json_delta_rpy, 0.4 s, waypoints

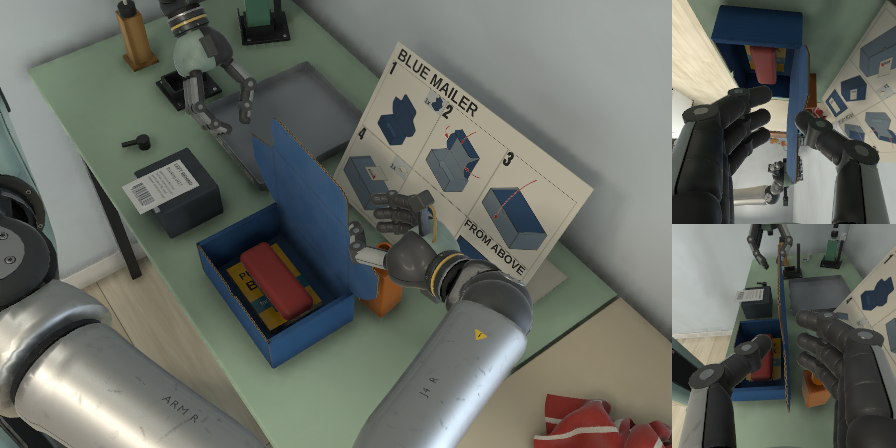R 494 -174 291, -10 93 -35, 99 11 0, 23, tips 0 -21 145, 23 19 147, 0 19 147, -23 19 147. L 431 149 236, 6 -66 -75, 100 10 0, 22, tips 0 20 144, 23 -20 146, 0 -21 146, -23 -20 146. Base. Camera 173 -668 1041, 29 54 -79, 88 -48 0

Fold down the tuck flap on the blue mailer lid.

{"right": {"position": {"x": 0.9, "y": -0.5, "z": -0.4}, "rotation": {"roll": 0.1, "pitch": 0.0, "yaw": 0.0}, "thumb": {"thumb_x": 0.0, "thumb_y": -0.4, "thumb_z": 0.1}, "index": {"index_x": 0.0, "index_y": 0.1, "index_z": 0.5}, "middle": {"middle_x": 0.0, "middle_y": 0.1, "middle_z": 0.5}, "ring": {"ring_x": 0.0, "ring_y": 0.1, "ring_z": 0.5}}, "left": {"position": {"x": 20.7, "y": 14.1, "z": -15.5}, "rotation": {"roll": -3.2, "pitch": -0.4, "yaw": 0.5}, "grip": 0.19, "thumb": {"thumb_x": 0.0, "thumb_y": 1.5, "thumb_z": 0.7}, "index": {"index_x": 0.0, "index_y": -0.3, "index_z": 0.2}, "middle": {"middle_x": 0.0, "middle_y": 0.8, "middle_z": 0.2}, "ring": {"ring_x": 0.0, "ring_y": -0.3, "ring_z": 0.2}}, "base": {"forward": 0.0, "left": 0.1, "turn_left": 0.0}}
